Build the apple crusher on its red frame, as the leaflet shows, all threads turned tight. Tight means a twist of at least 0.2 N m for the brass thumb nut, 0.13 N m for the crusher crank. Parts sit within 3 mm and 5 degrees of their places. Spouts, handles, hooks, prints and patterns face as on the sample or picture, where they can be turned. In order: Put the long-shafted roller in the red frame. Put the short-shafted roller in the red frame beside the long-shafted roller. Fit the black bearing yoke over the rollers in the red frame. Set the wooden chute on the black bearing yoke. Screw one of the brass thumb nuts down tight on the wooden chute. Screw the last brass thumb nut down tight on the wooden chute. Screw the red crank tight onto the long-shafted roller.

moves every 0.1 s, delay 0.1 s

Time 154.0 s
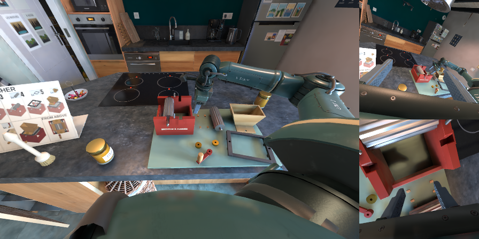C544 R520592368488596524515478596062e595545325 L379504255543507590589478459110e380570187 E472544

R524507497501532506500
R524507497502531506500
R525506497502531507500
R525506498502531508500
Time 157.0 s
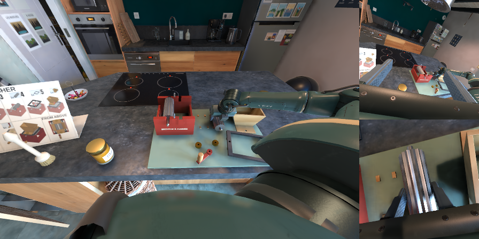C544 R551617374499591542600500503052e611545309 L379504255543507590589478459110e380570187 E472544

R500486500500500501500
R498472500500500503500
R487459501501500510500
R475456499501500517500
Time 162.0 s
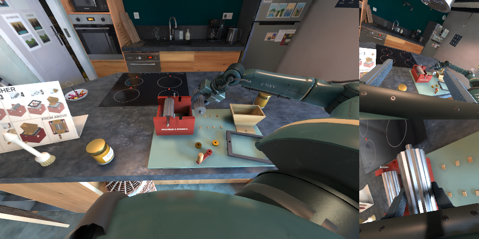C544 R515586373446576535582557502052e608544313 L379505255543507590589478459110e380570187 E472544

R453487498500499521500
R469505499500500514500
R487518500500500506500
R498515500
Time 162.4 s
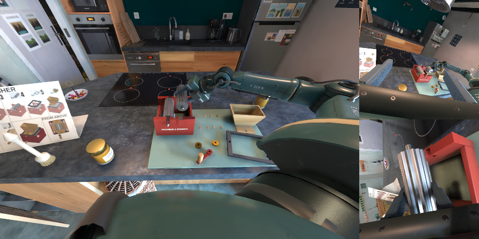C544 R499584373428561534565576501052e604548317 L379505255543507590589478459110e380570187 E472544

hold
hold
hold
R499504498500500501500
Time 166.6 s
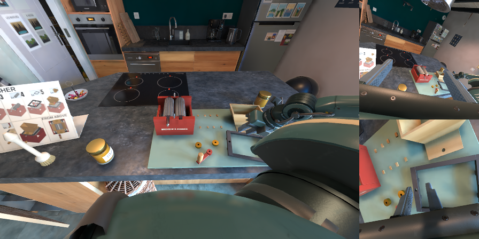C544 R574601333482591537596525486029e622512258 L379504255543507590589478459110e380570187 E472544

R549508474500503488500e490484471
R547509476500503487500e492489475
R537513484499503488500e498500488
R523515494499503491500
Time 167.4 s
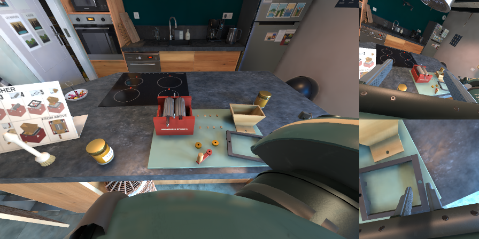C544 R599609322507593537598501479029e620510248 L379505255543507590589478459110e380570187 E472544

R500501501
R501506504499499499500
R503512506
R503516508500500499500
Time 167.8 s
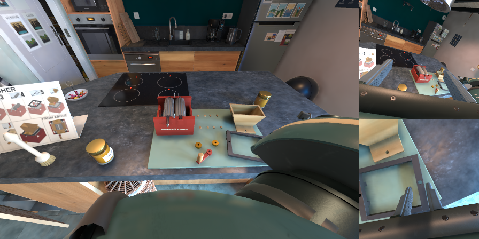C544 R599610323507593536598500480029e621511250 L379505255543507590589478459110e380570187 E472544

R502517507
R502515506
R501510504
R500506502
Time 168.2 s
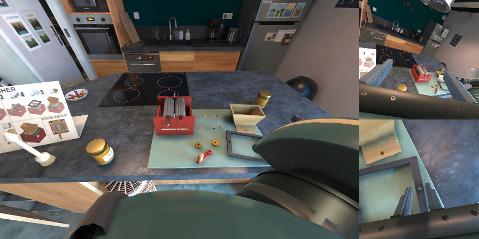C544 R600617326508593536598499480029e623517256 L379505255543507590589478459110e380570187 E472544

hold
R500500500
R500500500500500500479
hold
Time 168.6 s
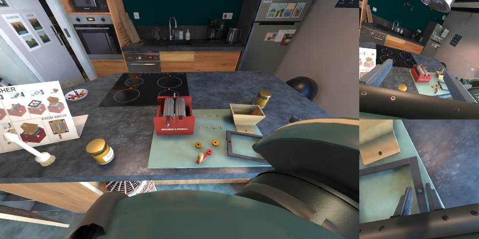C544 R600618326508593537598499480029e624518256 L379505255543507590589478459110e380570187 E472544

R500500500
hold
hold
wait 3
R500486500499498500500
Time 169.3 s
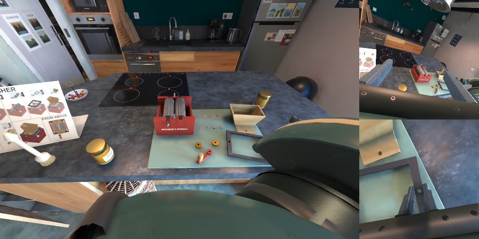C544 R600618326508593537598499480018e624518256 L379505255543507590589478459110e380570187 E472544

R498472501498495500500
R490462505497489499500
R481459511496484498500
R470465518496482499500
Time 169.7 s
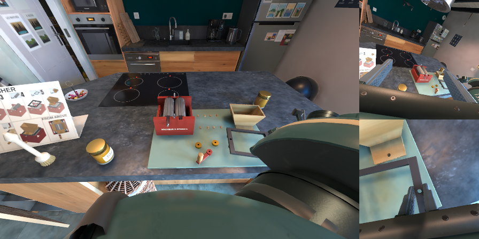C544 R598606328506594534600497491018e619507255 L379505255543507590589478459110e380570187 E472544

R462471524496482500500
R459475527496483500500
R458475527497483500500e507517533
R458475526497482500500
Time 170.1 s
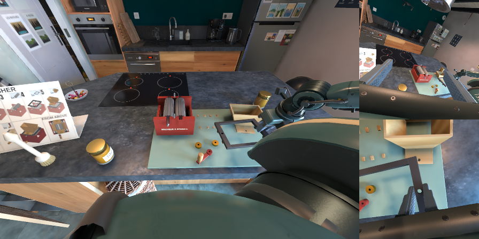C544 R581593338499596528598496518018e621510267 L379505255543507590589478459110e380570187 E472544

R459475526498482500500
R457476527498482501500
R457477527498482501500
R456479528498482501500
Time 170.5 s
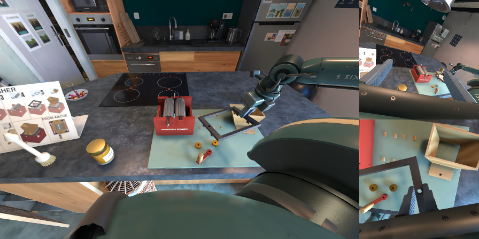C544 R563583349491597523590498544018e621522287 L379505255543507590589478459110e380570187 E472544

R456482528498482501500
R455485528499482502500
R454488528499482502500e457559558
R453491529500482502500e451543551
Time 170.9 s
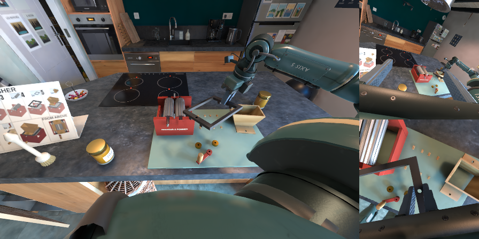C544 R544575361484597517575501566018e608547312 L379505255543507590589478459110e380570187 E472544

R452493528500481502500
R453495528500482502500e452512536
R453497529500482503500e455501530
R453499529501482503500e456499525
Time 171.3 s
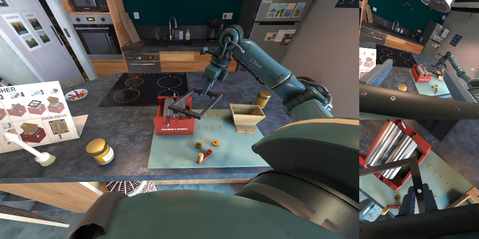C544 R524572373478597511554503584018e587554328 L379505255543507590589478459110e380570187 E472544

R453501529502483504500
R453502529502483504500
R454504529502482504500
R459513526503479505500
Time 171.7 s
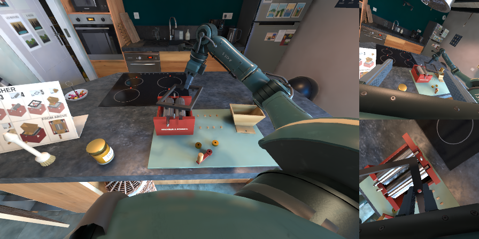C544 R506573383472596506533504594018e572553335 L379505255543507590589478459110e380570187 E472544

R467523520503478506500
R481527512503482505500
R492524505503487504500
R499515501
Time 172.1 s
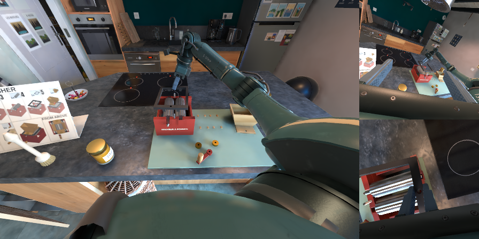C544 R491582392464593499500501600018e558555338 L379505255543507590589478459110e380570187 E472544

R501506500500498501500
hold
R500500500
R500500500
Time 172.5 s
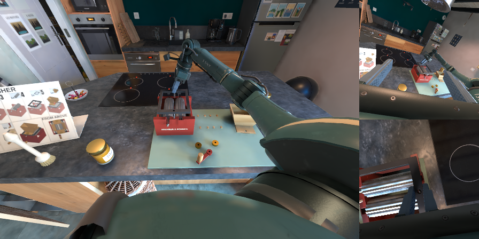C544 R491585392463593499496500600018e558555338 L379505255543507590589478459110e380570187 E472544

R501505500
R501511500499501501500
R501515500
R500516500
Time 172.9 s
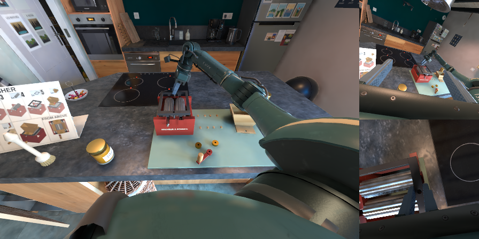C544 R491589392462593498497501600018e559557337 L379505255543507590589478459110e380570187 E472544

R500514500
R500510500
R500505500
hold
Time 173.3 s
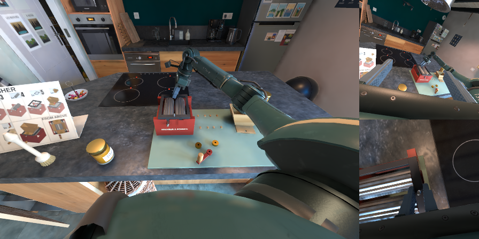C544 R491593392462593498497500600018e559559337 L379505255543507590589478459110e380570187 E472544

hold
R500501500500500500510
R500501500500500500508
hold
hold
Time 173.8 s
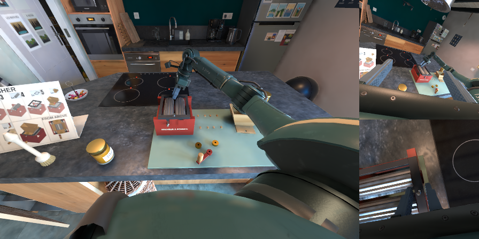C544 R491593392462593499497500600025e559559336 L379505255543507590589478459110e380570187 E472544

hold
hold
R504487500500501500500
R510473500499504500500
R518463499499510500500
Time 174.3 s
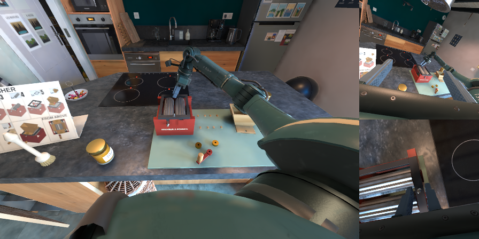C544 R493588392462593499500501600026e561557337 L379505255543507590589478459110e380570187 E472544

R525460497499515500500
R535465493498517500500
R544472490497517500500
R549476489497517500500
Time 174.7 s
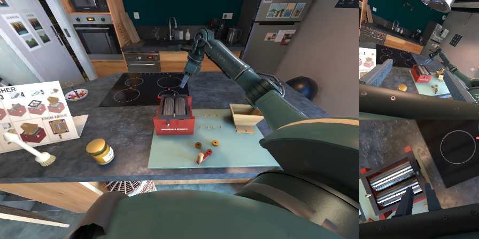C544 R508573390463593506523503597026e573553335 L379505255543507590589478459110e380570187 E472544

R549477489498517501500
R549478488498517501500
R548479488498517502500
R551481488498517502500
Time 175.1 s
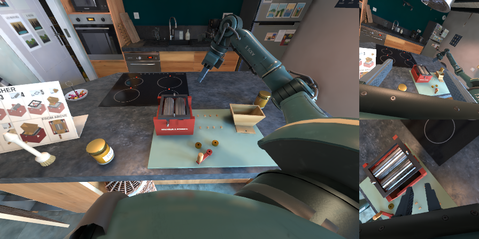C544 R526564386463592512545506589026e586551329 L379505255543507590589478459110e380570187 E472544

R552486488498517502500
R552491488498518503500
R552496488498519504500
R553502487498519504500
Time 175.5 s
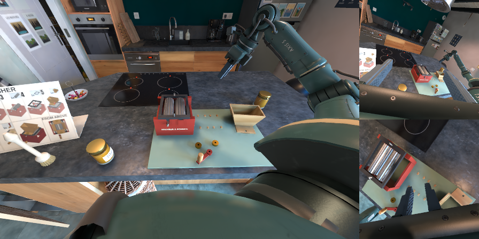C544 R552559380464591521569511571026e608544312 L379505255543507590589478459110e380570187 E472544

R553507487498518504500
R552512488498518504500
R551517488498518504500
R550522488499517504500
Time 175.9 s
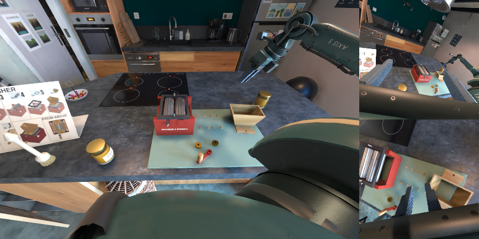C544 R574564375465589528585518550026e621527290 L379505255543507590589478459110e380570187 E472544

R549525489499517505500
R547527489499517505500
R547528489499516505500
R546529489499516506500
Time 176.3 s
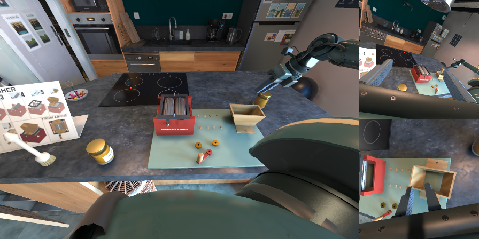C544 R592574371466588534592524530026e623520279 L379505255543507590589478459110e380570187 E472544

R544529490499516506500
R537534495498518507500
R527538501498519508500
R512535506499516507500
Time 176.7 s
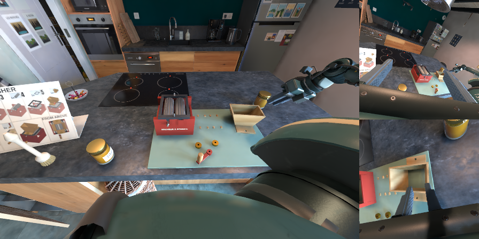C544 R609587368467585541594534506026e624520272 L379505255543507590589478459110e380570187 E472544

R502526507499512505500
R498514505499507502500
hold
hold
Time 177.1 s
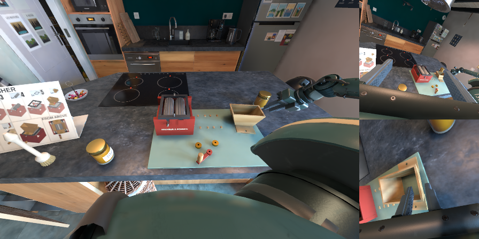C544 R611597370468583545591540491026e624523275 L379505255543507590589478459110e380570187 E472544

hold
R497506504
R494512508501500500500
R492517510
R493518510
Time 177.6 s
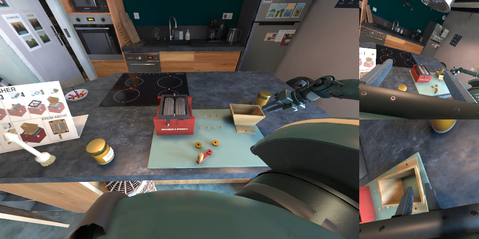C544 R609599372468583545591540491026e624524277 L379505255543507590589478459110e380570187 E472544

R494515509
R496511506
R498506503
hold
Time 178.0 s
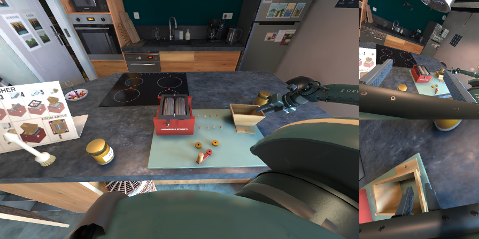C544 R607606375468583546591540491026e623527282 L379505255543507590589478459110e380570187 E472544

hold
R500499500500499500475
hold
hold
hold
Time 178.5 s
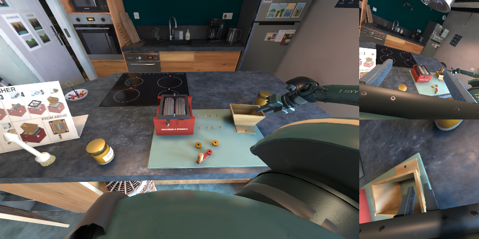C544 R607606376468583545591540492016e623527283 L379505255543507590589478459110e380570187 E472544

hold
hold
hold
hold
R500487500
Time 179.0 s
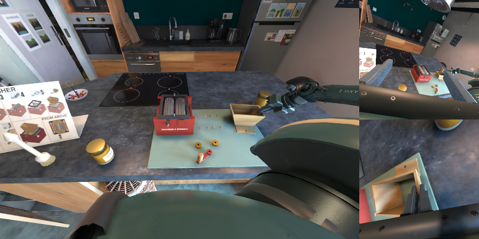C544 R607606376467583545591540492005e623527282 L379505255543507590589478459110e380570187 E472544

R498473500e501493491
R487465499e501491489
R474463499500499501500
R461469499500498501500
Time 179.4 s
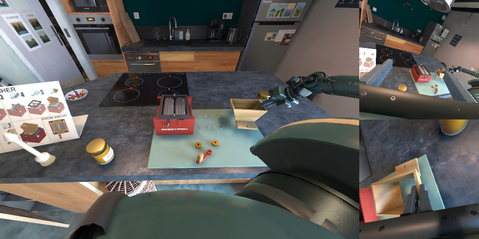C544 R603595375468583545592540492005e623524280 L379505255543507590589478459110e380570187 E472544

R453476500
R449480500500498501500
R448480499
R447480499500498501500e498501510
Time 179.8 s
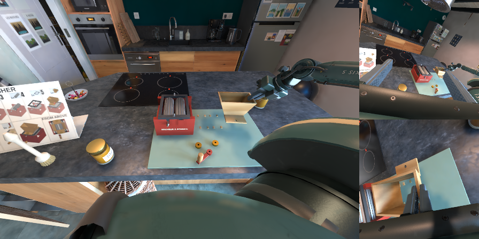C544 R583584375467583544592540495005e622520280 L379505255543507590589478459110e380570187 E472544

R448480499500498501500e498507514
R449480500
R447480499500498501500
R447480499
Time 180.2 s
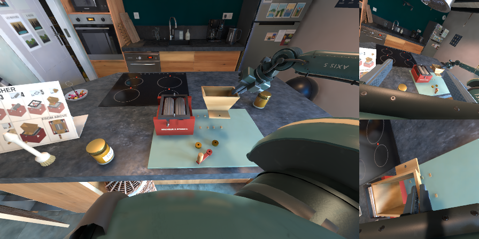C544 R558574374465583543592540497005e620523289 L379505255543507590589478459110e380570187 E472544

R448480499500498501500
R448480500500498501500
R449481500500498501500
R448480500e462550550
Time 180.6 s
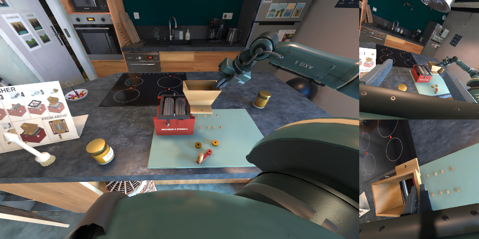C544 R536566374464583542592540499005e613542306 L379505255543507590589478459110e380570187 E472544

R447481499500498501500
R449489499501498501500
R453501498501497501500
R470514499
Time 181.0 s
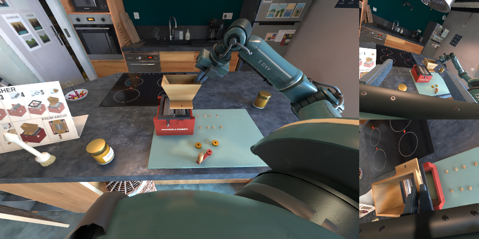C544 R515562373463583542591541502005e595554323 L379505255543507590589478459110e380570187 E472544

R486522499500498501500
R497516499
hold
R500500500
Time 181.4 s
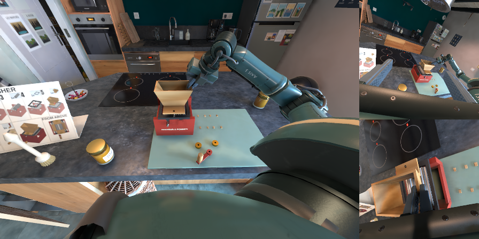C544 R511568373461582541591541503005e593557323 L379505255543507590589478459110e380570187 E472544

hold
R500501500
R500504500
R500508501499500500500
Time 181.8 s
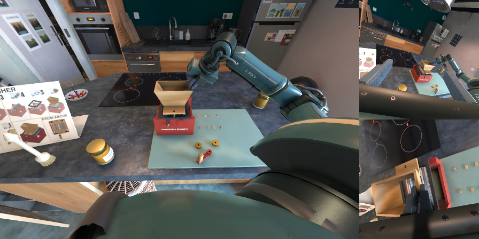C544 R511569373461582541591541503005e594557323 L379505255543507590589478459110e380570187 E472544

R500511501
R500512500
R500510500
R501507500
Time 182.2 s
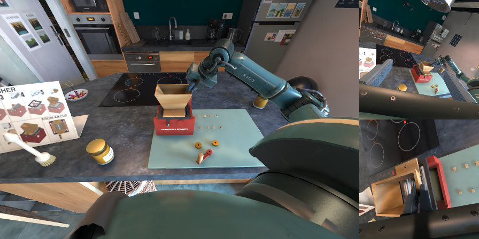C544 R511574374462583541591541503005e595558322 L379505255543507590589478459110e380570187 E472544

R500504500
hold
hold
R500501500500500500511
hold
